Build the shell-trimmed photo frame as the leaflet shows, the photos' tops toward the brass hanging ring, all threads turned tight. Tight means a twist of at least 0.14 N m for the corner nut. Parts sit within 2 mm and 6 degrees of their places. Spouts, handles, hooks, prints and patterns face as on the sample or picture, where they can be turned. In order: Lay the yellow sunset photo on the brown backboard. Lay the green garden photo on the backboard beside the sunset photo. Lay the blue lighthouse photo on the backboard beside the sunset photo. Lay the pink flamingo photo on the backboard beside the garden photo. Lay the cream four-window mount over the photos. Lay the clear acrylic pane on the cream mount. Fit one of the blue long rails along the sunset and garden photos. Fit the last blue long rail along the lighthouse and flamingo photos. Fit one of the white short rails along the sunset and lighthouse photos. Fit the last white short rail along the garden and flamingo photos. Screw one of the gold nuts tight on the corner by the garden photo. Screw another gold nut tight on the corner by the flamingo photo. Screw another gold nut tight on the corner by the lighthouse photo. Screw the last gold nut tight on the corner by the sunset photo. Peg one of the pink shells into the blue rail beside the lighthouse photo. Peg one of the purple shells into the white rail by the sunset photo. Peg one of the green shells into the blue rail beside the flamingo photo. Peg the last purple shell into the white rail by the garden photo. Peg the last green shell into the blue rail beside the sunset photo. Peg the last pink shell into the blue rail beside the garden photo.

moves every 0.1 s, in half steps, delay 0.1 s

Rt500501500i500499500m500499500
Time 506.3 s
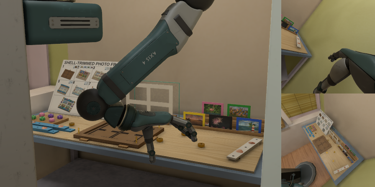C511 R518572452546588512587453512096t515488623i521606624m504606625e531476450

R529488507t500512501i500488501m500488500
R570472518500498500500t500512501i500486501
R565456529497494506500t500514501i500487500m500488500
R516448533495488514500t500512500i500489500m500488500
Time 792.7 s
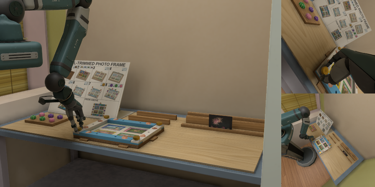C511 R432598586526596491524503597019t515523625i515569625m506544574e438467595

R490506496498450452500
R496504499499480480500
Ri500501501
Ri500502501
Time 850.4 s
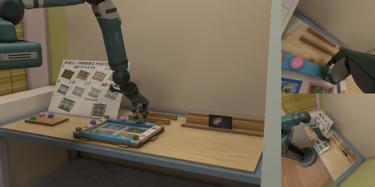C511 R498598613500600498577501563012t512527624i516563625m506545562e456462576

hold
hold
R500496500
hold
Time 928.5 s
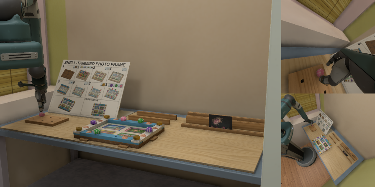C511 R371595664502600500486500599024t515519624i515574625m507544574e381459607

R499526499
R499532499
R500530500
R501518499
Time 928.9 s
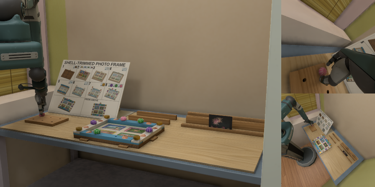C511 R371600663502600500486500599024t515519624i515574625m507544574e381463608

hold
R500500500
hold
Rt500505500i500496500
hold
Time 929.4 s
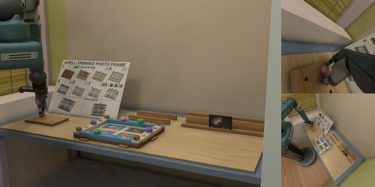C511 R371602663502600500486500599023t515520624i515573625m507544574e381466609

Ri500496500
Rt500503500i500496500
Rt500503500
Rt500503500i500496500
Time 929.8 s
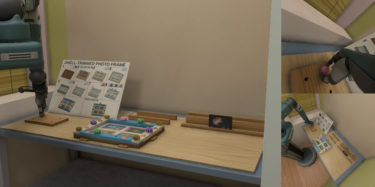C511 R371602663502600500486500599015t515526624i515568625m507544574e381465609

Rt500503500i500496500
Rt500499500i500501500
Rt501506499i501494499m500500499
Rt501513497i502487497m500500497
Rt501518495i502483495
Rm500500497
Rt501518495i502483495m500500497
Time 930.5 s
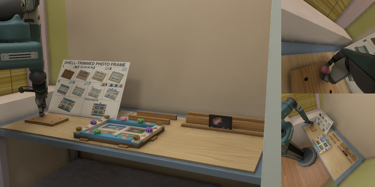C511 R371602663502600500486500599012t515528624i516565625m507544571e381465609

Rt502518495m500500497
Rm500500497
R501496499i503483494m500500497
R503478497
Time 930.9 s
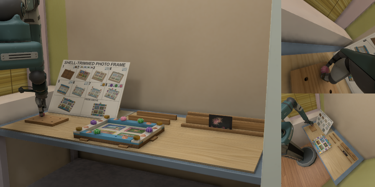C511 R371602663502600500486500599012t515528624i515565625m507544568e381465609

R512458489500502500500m500500497
R542458460500508500500
R574472427500514500500
R597482407500520500500m500501498
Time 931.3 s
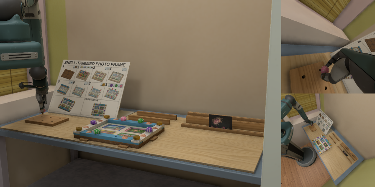C511 R374596660502600500489500599012t515528624i516565625m507544564e383458607

R604484403500524500500
R605484401500526500500
R607486400499528499500
R607486400499530499500
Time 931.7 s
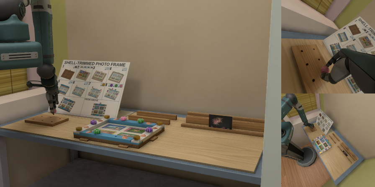C511 R397592638501600501507499600012t515528624i516565625m507545563e399451605

R607486400499532499500
R608488401500536500500
R610492399499538499500
R609496397499540499500
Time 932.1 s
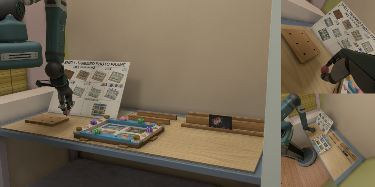C511 R418589618501600500531500595012t515528624i516565625m507545563e418449599

R609500397499544499500
R609502397500546500500
R611504398499548499500
R611506398499548499500
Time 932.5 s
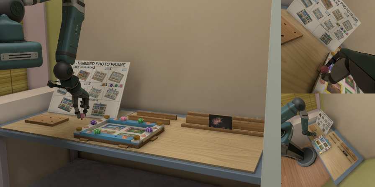C511 R438588597501600500558500582012t515528624i516565625m507545563e440451588

R611506395499548499500
R609506394499548499500
R608506395499546499500
R594508407499540499500
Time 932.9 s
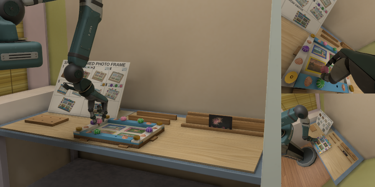C511 R457589580501600499579500561012t515528624i516565625m507545563e455451573

R578512422499532499500
R550520451500520500500
R524524476
R508518491
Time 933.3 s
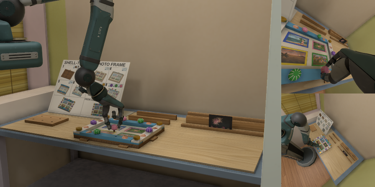C511 R473592565500600499591500541012t515528624i516565625m507545563e465454557

hold
R501500499500500500500t503518495
hold
hold
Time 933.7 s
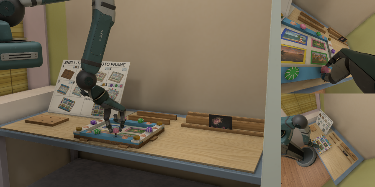C511 R473594564500600499591500541012t515528624i516565625m507545563e466455557

R500502500496494499500
R501502501493490499500
R501504501494492500500
R500506500
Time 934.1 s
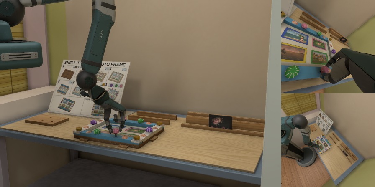C511 R473594564501600496590501544012t516528624i516565625m507545563e465455557

R500508500
R500508500
hold
hold
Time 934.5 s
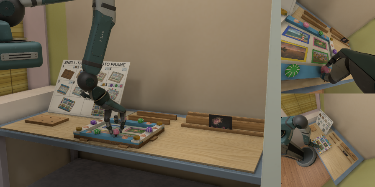C511 R474596564501600495589501545012t516528624i516565625m507545563e466456557

R499504499t502522493i502480493
R499508499t504533487i505470487m500500501
R499512499t504534486i505468486
R500516500t504535485i506467485
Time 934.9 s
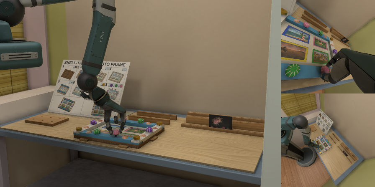C511 R473596564501600495589501545011t516528624i515565625m507545563e466457557

R500520500
R500522500
R501524501
R501526501
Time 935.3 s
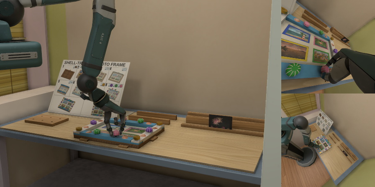C511 R473597564501600495589501545011t516529624i516565625m507545563e466458558

hold
hold
hold
R500512500t502518494i502482494
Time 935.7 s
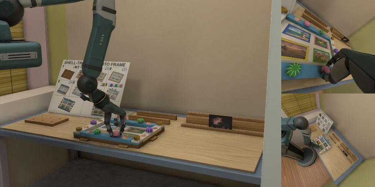C511 R474598564501600495589501545011t515529624i516565625m507545563e466459558

R500504500t500501500i500499500
R501504499t500498500i500502500
R500502497t500497500i500504500
R499490499t500497500i500504500
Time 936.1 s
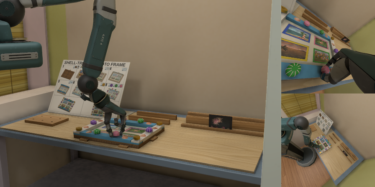C511 R474598564501600495589502545015t515526624i516567625m507545563e466459558

R500474500501500499500
R496466499507502490500t500497500i500501500m500500502
R491468495513504477500m500499505
R488476495517504467500i499501500m500499507
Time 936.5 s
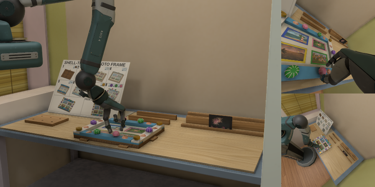C511 R473593564506600498590496544019t515523624i516570625m507545565e466456557

R488486495519504464500m500499507
R488494495519504464500m499500505
R490498496517502469500
R494500497510502480500m500500502
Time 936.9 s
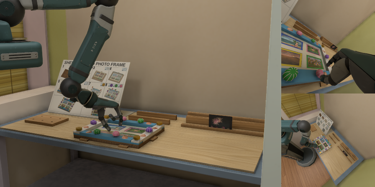C511 R472590563532594511586467539020t515522624i515571625m506544573e468470558

hold
Rm500500501
hold
R500500500500500500500
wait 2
R500500503
hold
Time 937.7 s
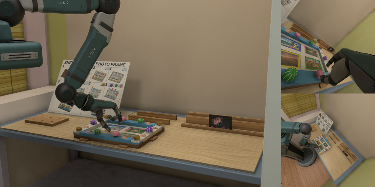C511 R472590563535593513585463538020t515522624i515571625m506543574e469473558

R500500500
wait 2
Rt505502501i500504501m500500501
Rt528515498i500521500m499500514
Rt547535486i501547491m498529546
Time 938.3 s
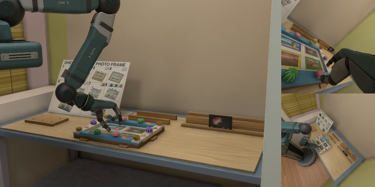C511 R472590563535593513585463538020t516522624i515572625m506543574e469473558

Rt545553469i509556480m497582543
Rt520560457i511547473m499601512
Rt495549463i509526480m500574485
Rt485530477m501531482
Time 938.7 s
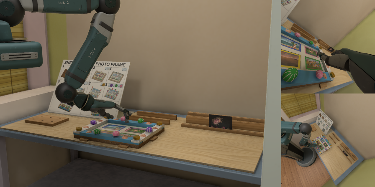C511 R472590563535593513585463538036t571584588i524637604m504632618e469473558

Rt492510492i500499501m501506494
Rt496495505i494477519m500480512
Rt494479513i491445529m499432515
Rt484465513i492420521m501405482
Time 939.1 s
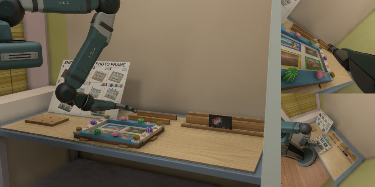C511 R472590563535593513585463538022t559601576i524636606m504642612e469473558

Rt472457503i497435508m502425454
Rt472462495i501462498m503467456
Rt480475496i501487498
Rt491489498m500499493
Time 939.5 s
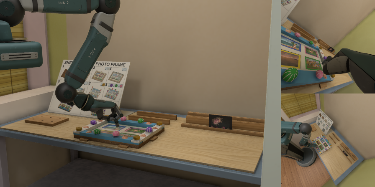C511 R472590563535593513585463538000t529551585i517554626m506544578e469473558

Rt497497498i500496499m500500497
R500506500t498499499i500496499
R500516500t499499498
R500520500t499499498
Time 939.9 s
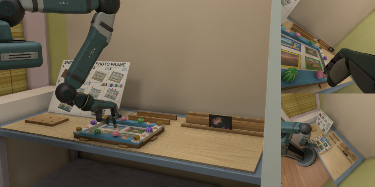C511 R472591563535593513585463538000t523545583i517549625m506544574e469475558

R499516499t499500498i500499500
R500512500
R500514500t499500499
R500516500
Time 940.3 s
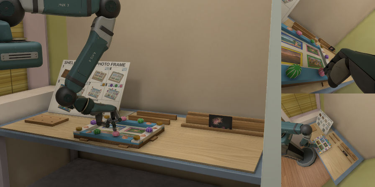C511 R472594563535593513584462538000t522544581i517547624m506544574e469478558

R501520501
R501526501
R503530500i500501500
R504530498i500499500
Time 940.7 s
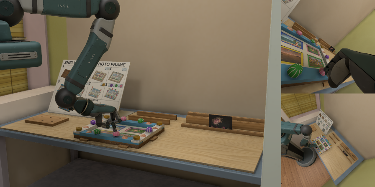C511 R472595564536592514584461538000t521544580i517550625m506544574e469479559

Ri500499500
hold
Ri500497499
hold
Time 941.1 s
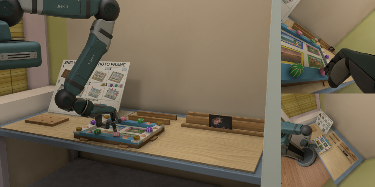C511 R472595563537592514584460538000t521544580i517551625m506544574e469480559

R503528500i501496499
Ri501495498
R501524499
R501514499
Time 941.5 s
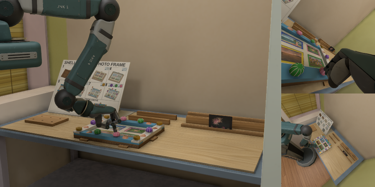C511 R471595563537592514584460538000t521544580i517550625m506544574e469480559

R501506499
R501496499
R499486499
R500476500i500499499
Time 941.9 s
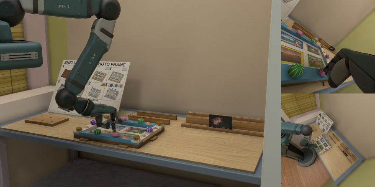C511 R472594563535593513584462538000t521544580i518545623m506544574e469477558

R500478500i499503501
Ri499504502
R500498500
R500500500i500502501
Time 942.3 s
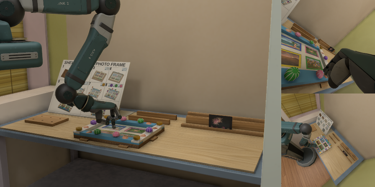C511 R472591563535593513585463538000t521544580i517547624m506544574e469474558

hold
R504504498
R513512498500502500500
R515518498
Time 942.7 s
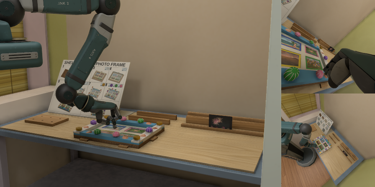C511 R473592563535593513585463538000t521544580i518547624m506544574e469475558

R508516500
R501512499
R500512500
R500514500
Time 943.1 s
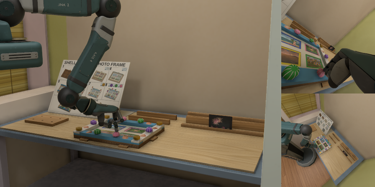C511 R474594563535593513585463537000t521544580i518547624m506544574e469477557

R500514500
R500518500
R501522499
R500522500i500499500
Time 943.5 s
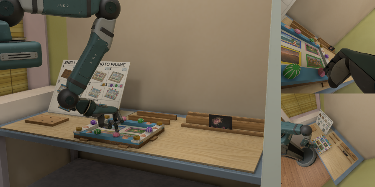C511 R474595563536592513585461537000t521544580i517549625m506544574e469479558

R500522500
Ri500497499
R503522500
Ri500495498
R503518500i501495498
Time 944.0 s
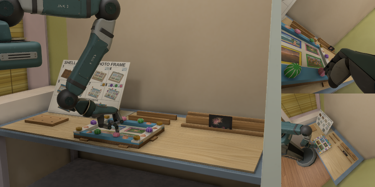C511 R474595563537592514584461537000t521544580i517551625m506544574e469479558

R503512500
R503506500
R500498500i501495498
R499488499i501494498
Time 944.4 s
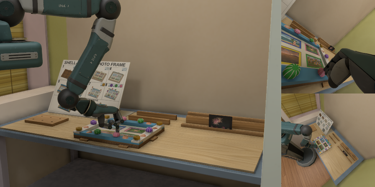C511 R474595563536592513585462537000t521544580i517549625m506544574e469478558

R499478499
R501478499i500497499
Ri500501501
R500496500i500502501
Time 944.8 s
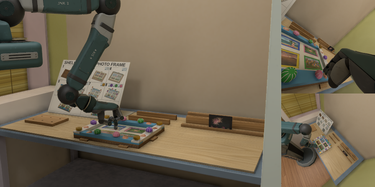C511 R474591563535593513585463537000t521544580i518544623m506544574e469474557

Ri499503501
R500500500
R512500505
R533498514
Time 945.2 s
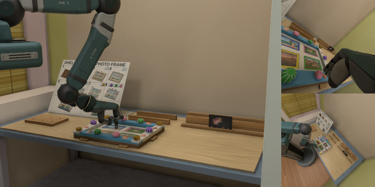C511 R474591563535593513585463537000t521544580i517547624m506544574e469474557

R561496525
R587496535
R601498543
R606504544
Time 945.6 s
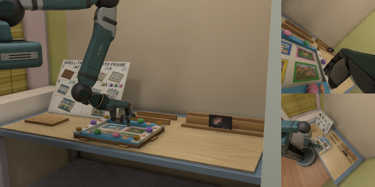C511 R488590569535593513585462537000t521544580i517547624m506544574e469468557

R594506539
R572506530
R545504519
hold
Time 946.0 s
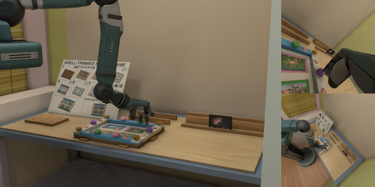C511 R505592576535593513585463537000t521544580i517547624m506544574e468465557

R504502501
hold
R500500500
R499500499
R496504496
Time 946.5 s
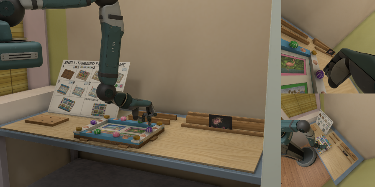C511 R507592577535593513585463537000t521544580i517547624m506544574e468466557

R494508495
R497510497
R499512499
R499514499
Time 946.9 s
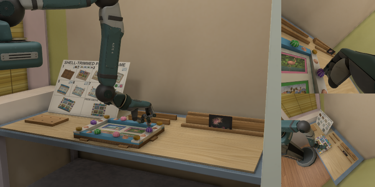C511 R506593576535593513585463537000t521544580i517547624m506544574e468468557

R499514499
R499518499i500499500
R501522499
R500526497
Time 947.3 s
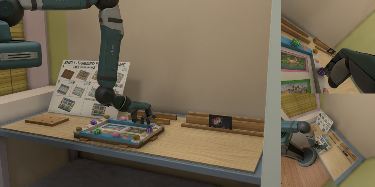C511 R506594576536592513585461537000t521544580i517549625m506544574e469469557

R500528497i500499500
hold
hold
R501518499
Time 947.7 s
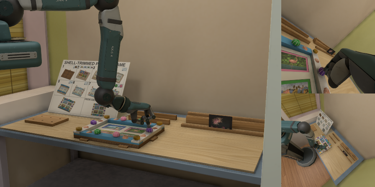C511 R505595576537592514584461537000t521544580i517549625m506544574e469470557

R501510499
R501502499
R500492497
R500480497i500498499
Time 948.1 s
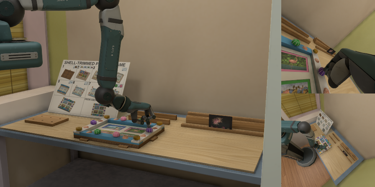C511 R506595576536592513585462537000t521544580i517549625m506544574e469469557

R501474499
R500482500i500501500
hold
Ri500502501
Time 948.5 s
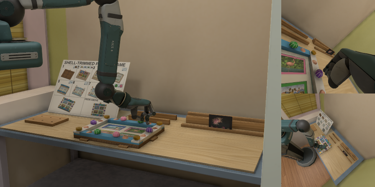C511 R506591576535593513585462537000t521544580i518545623m506544574e468464557

hold
R501502499
R501510496500502500500i499502501
R503516494
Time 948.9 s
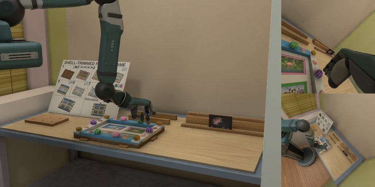C511 R506591576535593513585463537000t521544580i518547624m506544574e468465557

R501518496
R501514499i500501500
R499514499
R500514500
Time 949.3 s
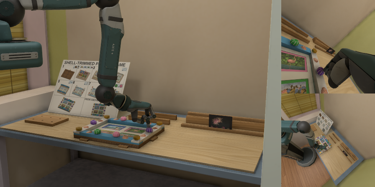C511 R506594575535593512585463537000t521544580i518546624m506544574e469468557

R500514500
R500520500i500501500
R501524499
R500528500
